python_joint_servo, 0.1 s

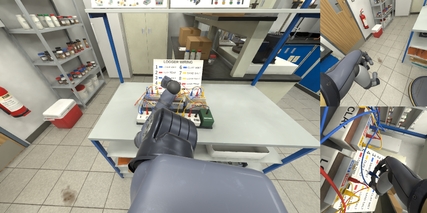R joints 25 20 95 122 8 -79 -107, 105 -753 176, -36 -81 -47, 91 -41 0, 0, tips 18 36 105, 19 56 108, 7 45 63, -10 43 56, -22 42 51. L joints 94 76 -83 102 114 -64 0, 500 298 245, -17 -30 -94, -86 51 0, 14, tips 17 -27 107, 17 -68 108, 6 -43 74, -10 -41 66, -21 -39 60. Torso joints 716. Base. Head -80 42. Camera 65 -82 574, 13 -73 -67, -99 -17 0
right.servo_j([0.442, 0.342, 1.660, 2.138, 0.138, -1.382, -1.869])
right.gripper.move(0.000)
right.move_thumb(0.018, 0.036, 0.105)
right.move_index(0.019, 0.056, 0.108)
right.move_middle(0.007, 0.045, 0.063)
right.move_ring(-0.010, 0.043, 0.056)
right.move_little(-0.022, 0.042, 0.051)
left.servo_j([1.642, 1.326, -1.452, 1.787, 1.984, -1.111, 0.002])
left.gripper.move(0.014)
left.move_thumb(0.017, -0.027, 0.107)
left.move_index(0.017, -0.068, 0.108)
left.move_middle(0.006, -0.043, 0.074)
left.move_ring(-0.010, -0.041, 0.066)
left.move_little(-0.021, -0.039, 0.060)
torso.move(0.716)
base.move(0.000, 0.000, 0.000)
head.move(-1.397, 0.734)

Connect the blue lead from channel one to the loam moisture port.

right.servo_j([0.441, 0.338, 1.661, 2.134, 0.140, -1.375, -1.870])
right.move_thumb(0.020, 0.052, 0.097)
right.move_index(0.023, 0.038, 0.095)
right.move_ring(-0.011, 0.043, 0.056)
left.move_thumb(0.018, -0.027, 0.107)
